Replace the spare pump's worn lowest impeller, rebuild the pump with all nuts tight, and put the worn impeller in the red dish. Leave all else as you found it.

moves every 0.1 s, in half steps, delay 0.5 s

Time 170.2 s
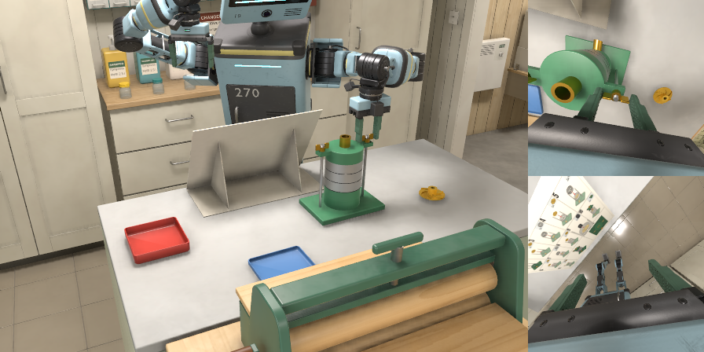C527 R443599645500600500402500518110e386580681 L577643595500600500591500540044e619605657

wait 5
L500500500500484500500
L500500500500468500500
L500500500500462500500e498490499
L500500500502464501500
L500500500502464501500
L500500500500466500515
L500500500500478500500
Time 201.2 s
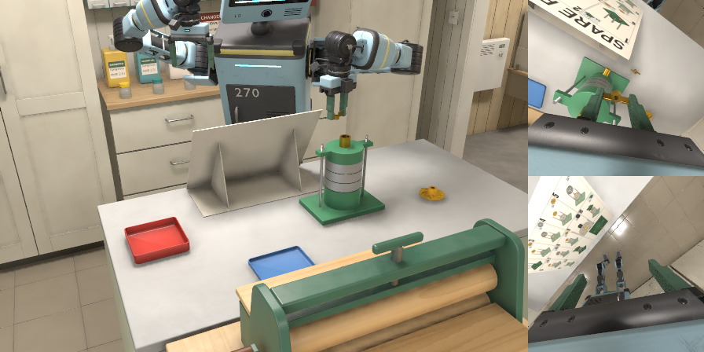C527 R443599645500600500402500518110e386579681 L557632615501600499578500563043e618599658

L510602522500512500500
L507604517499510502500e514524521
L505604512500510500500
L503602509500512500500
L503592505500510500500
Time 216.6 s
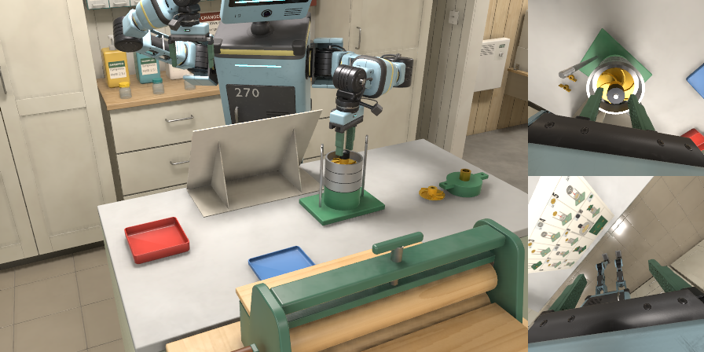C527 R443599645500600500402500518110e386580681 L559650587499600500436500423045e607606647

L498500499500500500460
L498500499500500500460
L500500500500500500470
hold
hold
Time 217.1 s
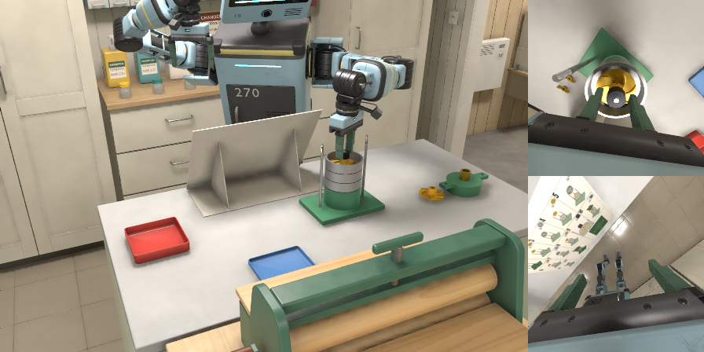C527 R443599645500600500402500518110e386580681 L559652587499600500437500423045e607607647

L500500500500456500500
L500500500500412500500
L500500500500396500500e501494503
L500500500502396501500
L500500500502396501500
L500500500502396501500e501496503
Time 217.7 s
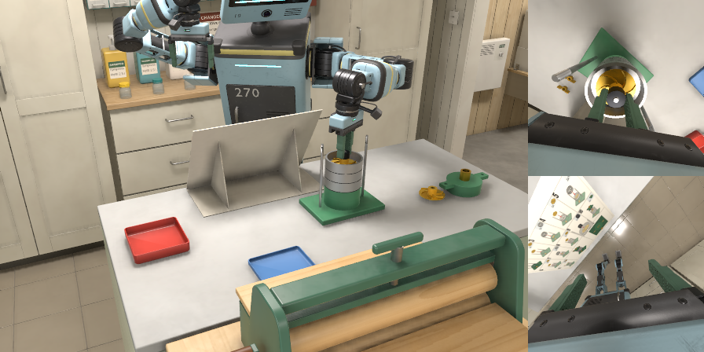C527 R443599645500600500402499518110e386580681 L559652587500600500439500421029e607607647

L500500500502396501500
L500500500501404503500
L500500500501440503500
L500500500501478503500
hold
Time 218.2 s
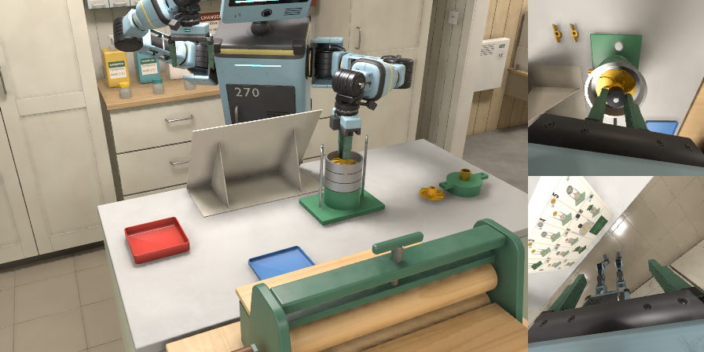C527 R443599645499600500402499518110e386579681 L559652587500600499531499405029e607607647

hold
L500500500500500500513
hold
hold
hold
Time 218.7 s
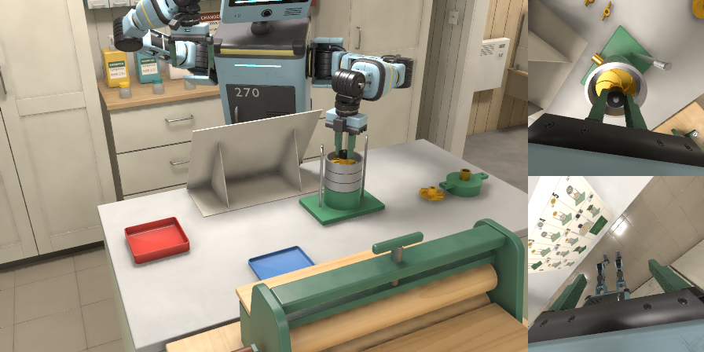C527 R443599645500600500402500518110e386580681 L559652587501600499577499436029e607606647

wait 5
L497500503
L493500508
L502500521
L512500535
L501500542e524494518
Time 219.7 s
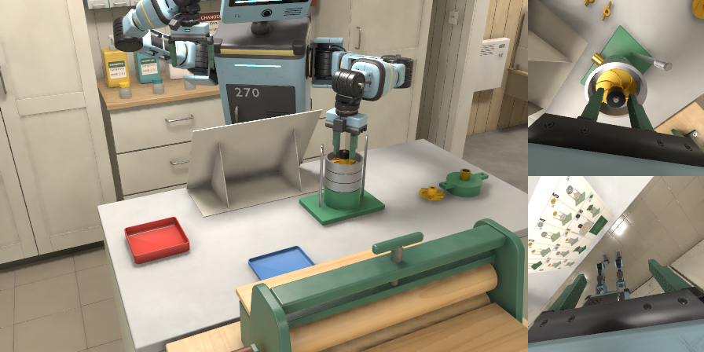C527 R443599645500600500402499518110e386580681 L559652587501600499577499436042e607606647

L479500542
L458498527
L450498507
L456498486
L466500467
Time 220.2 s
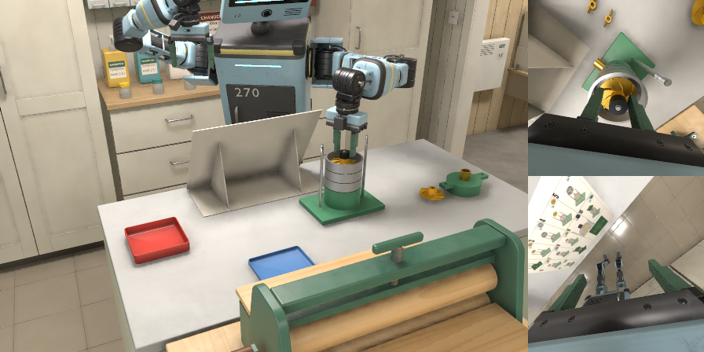C527 R443599644499600500402499518110e386580681 L560652592501600499577499437043e610607650

L479500460
L490500457
L514500456
L534500465
L544500486500500500500
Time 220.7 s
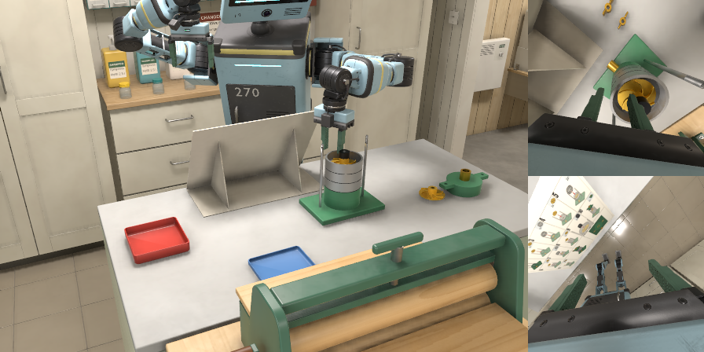C527 R443599645499600500402499518110e386579681 L551652595501600499577499437042e608606648

L546500508
L544500528e538496525
L532500539
L512498542
L494500540
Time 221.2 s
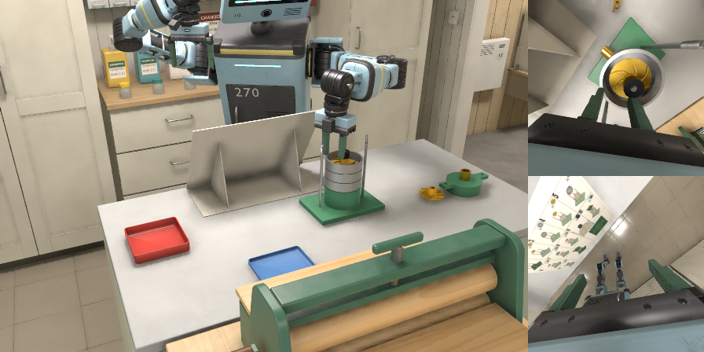C527 R443599645500600500402500518110e386579681 L552652585500600500577500436042e601606644

L470500537
L454500526
L451498502
L457498476
L466500460
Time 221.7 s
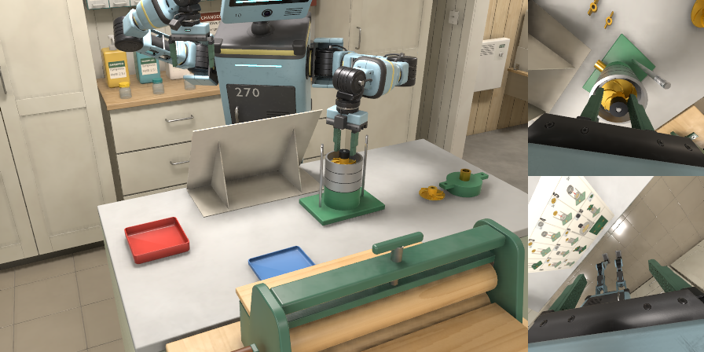C527 R443599645499600500402499518110e386580681 L560652593501600499577499437043e610606650

L478500456
L498500458
L521500458e487492494
L539500475
L544500493
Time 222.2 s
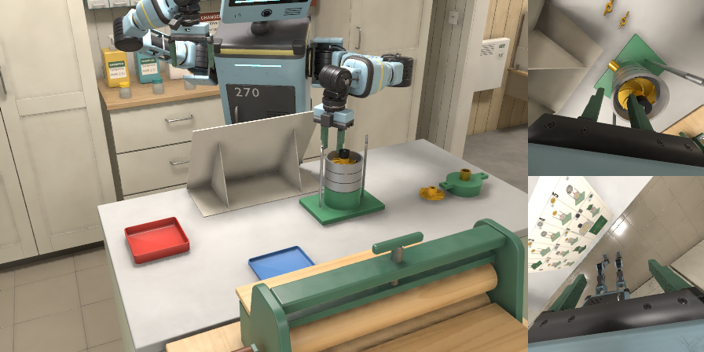C527 R443599645500600500402500518110e386580681 L550651595501600500577500437042e607606648

L546500514
L536500532
L523498541
L510498543
L487500542
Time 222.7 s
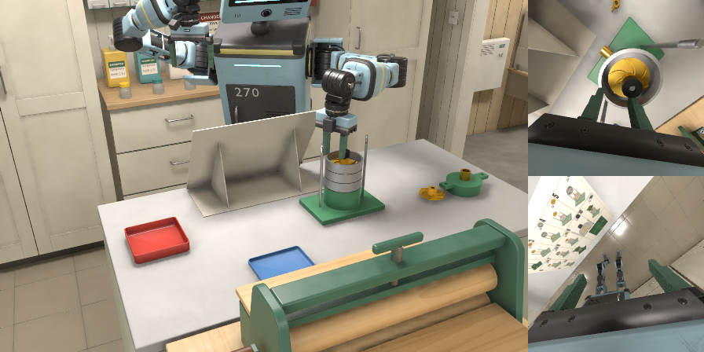C527 R442599645500600500402500518110e386579681 L553651585500600500577500436042e602605644

L466500534
L454498513
L452498491
L458500472
L470500461
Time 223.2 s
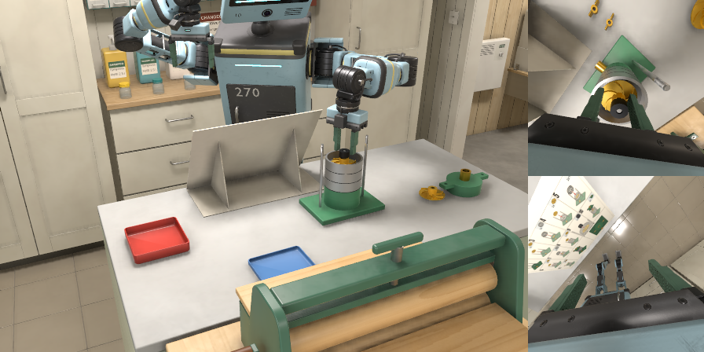C527 R443599645499600500402499518110e386579681 L560651594501600499577499437042e611606650

L488500458e470492482
L507500458
L528500465
L541500477
L544500501
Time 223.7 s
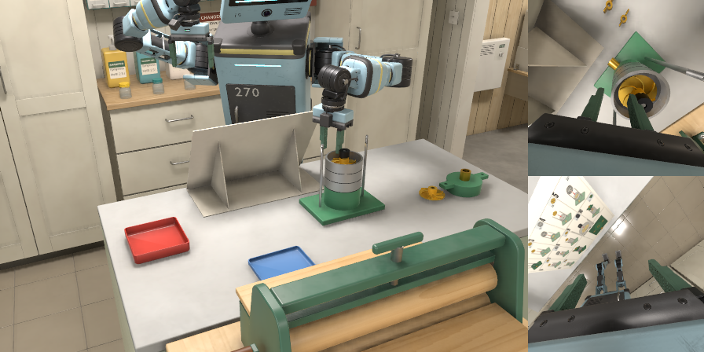C527 R443599645499600500402499518110e386579681 L550651594501600500577500437042e606606647

L538500520
L519498519
hold
L500500500
L500502500
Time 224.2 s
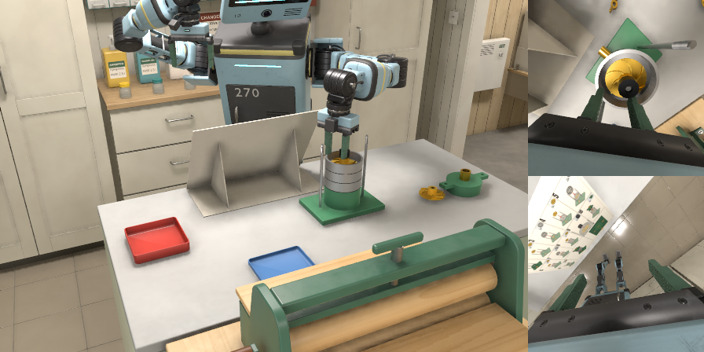C527 R443599645500600500402500518110e386580681 L554651585500600500577500436042e602605644

hold
L505500497
L509500492500500500460
L506500494500500500460
L501500498500500500462
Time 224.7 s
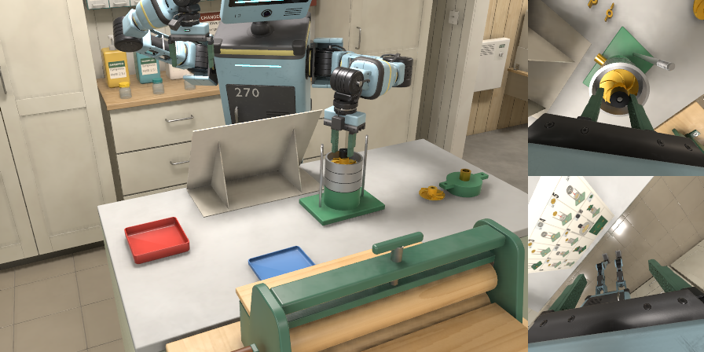C527 R443599645500600500402500518110e386580681 L558651588500600500577500436042e607606647

L500500500
L500500500500492500500
L500500500500456500500
L500500500500418500500e501494503
L500500500500400500500
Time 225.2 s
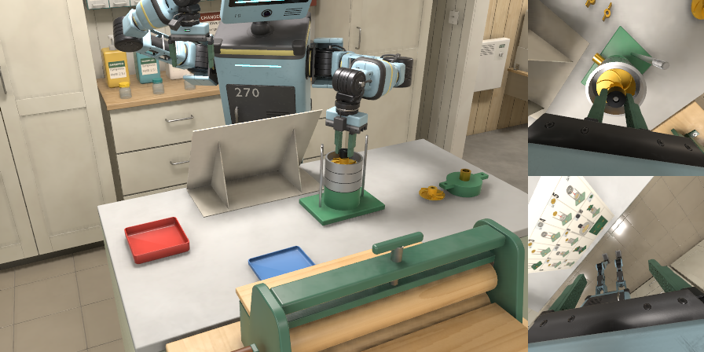C527 R443599645500600500402499518110e386580681 L559651587500600500577500436028e607606647

L500500500501396503500
L500500500501396503500e500496500
L500500500502396501500
L500500500500396500500
L500500500500404500500
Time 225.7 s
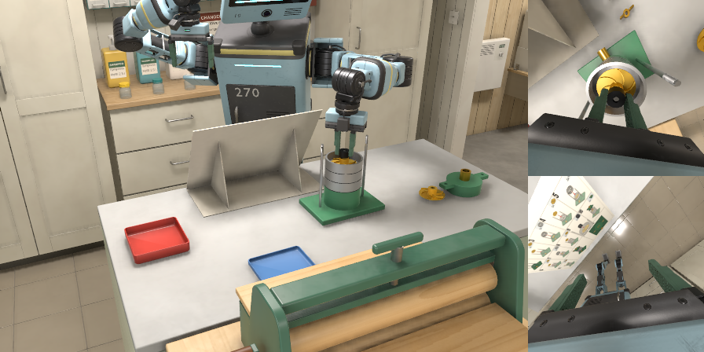C527 R443599645500600500402500518110e386580681 L559651587501600500596499473029e607605647

L500496500500440500500e498492499
L500492500
hold
hold
hold
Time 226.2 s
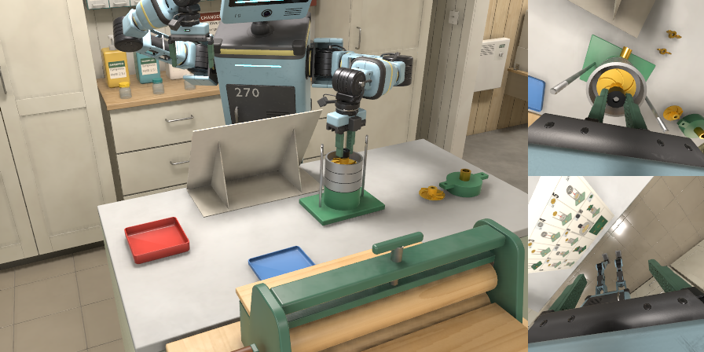C527 R443599645500600500402499518110e386580681 L559651587501600500576500565029e607605647

L500478500
L499456502500504500500
L505440510500526500500
L515438519500550500500
L532452539500562500500
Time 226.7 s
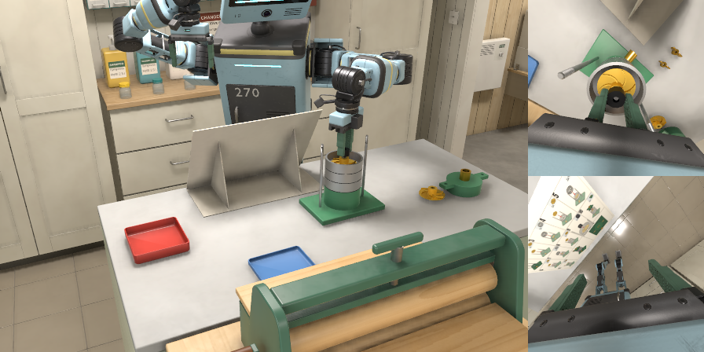C527 R443599645500600500402500518110e386580681 L559650587501600500564500577029e606604647

L544474555500566500500e552494541
L550500562500568500500
L551516564500568500500
L549530564501568498500
L546536560501568498500
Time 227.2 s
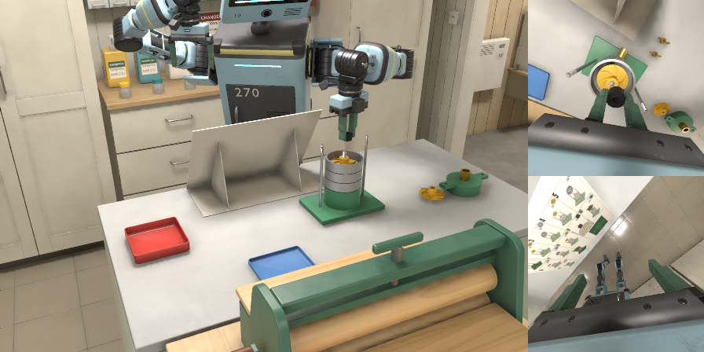C527 R443599645500600500402500518110e386580681 L561637590500600500581500558029e607600649

L542548553503568499500
L538560547502570501500
L530568539500570500500
L525572533500570500500
L521576526500568500500
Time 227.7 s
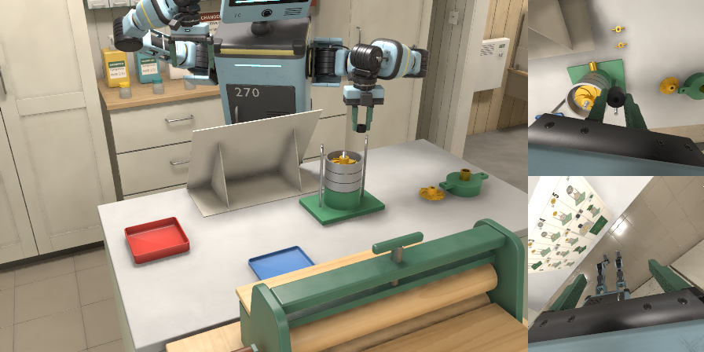C527 R443599645500600500402500518110e386580681 L575640607501600499600499498029e623603662

L517580520498568499500
L512582514498568499500
L509582511500568500500e507510513
L508584509500568500500
L505582506498568499500
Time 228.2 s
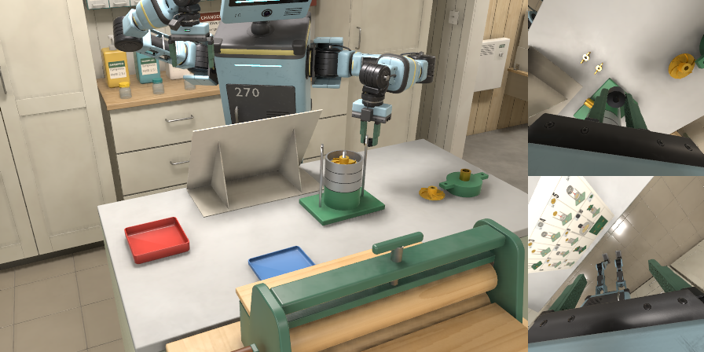C527 R443599645500600500402500518110e386579681 L583657618500600500578500438029e633611675

L503576505498564499500
L501564503498554499500
L500536500500532500500
L500512500
hold
